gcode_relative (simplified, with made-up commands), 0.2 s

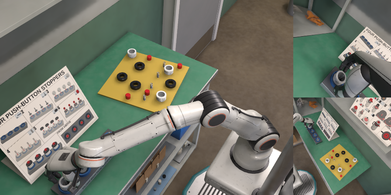R 602 574 71, 2 1 -100, 98 20 2, 63, tips 21 24 177, 34 108 178, 9 109 178, -14 57 88, -31 56 80. Base. Camera 15 884 1201, 38 -56 -74, -83 -56 0

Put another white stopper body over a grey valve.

G91 G1 X-0.4 Y-0.1 Z2.7 A0.0 B0.0 C0.0 S63.0
M100 (ring) 0.3 0.0 0.9
M100 (little) 0.0 0.0 1.4
